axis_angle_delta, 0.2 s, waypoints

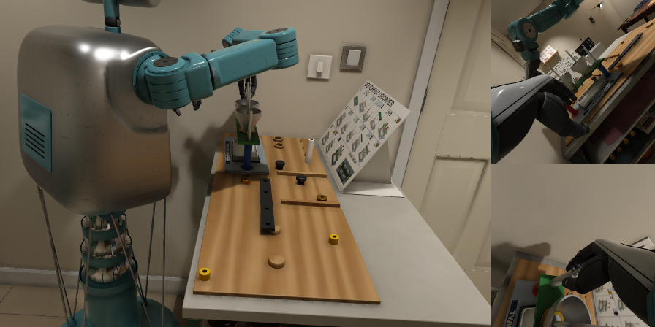R 562 -13 192, 2 -2 -100, 97 25 1, 15, tips 14 31 124, 21 60 125, 4 62 125. L 388 103 142, 20 -37 -91, -44 79 -42, 54, tips 15 -12 125, 21 -81 126, 4 -82 125. Base. Camera -442 -932 532, 68 61 -41, 69 -72 7

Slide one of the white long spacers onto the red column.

right position: 0.0 0.0 0.0; gripper: 2.3; thumb: 0.0 -0.6 0.0; index: 0.0 0.7 0.0; middle: 0.0 0.6 0.0
left position: 0.0 0.0 0.0; gripper: 5.4; thumb: 0.0 0.0 0.0; index: 0.0 0.0 0.0; middle: 0.0 0.0 0.0
base: 0.0 0.0 0.0
